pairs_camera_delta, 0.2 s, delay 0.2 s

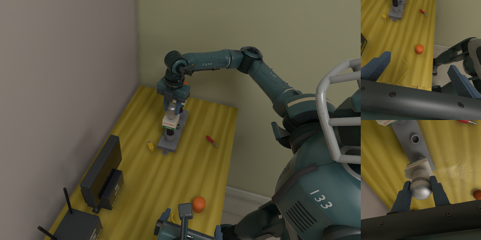R -32 -40 981, -8 70 71, 90 36 -25, 35. L 27 238 595, 16 -6 99, 95 28 -14, 110. Base. Camera 1719, 8 -69 -71

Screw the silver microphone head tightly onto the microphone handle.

R: position x=+0 y=+0 z=+0 rotation rx=-1.7 ry=+15.6 rz=+15.8 grip=+11 | L: position x=+0 y=+0 z=+0 | base forward=+0 left=+0 turn_left=+0.0
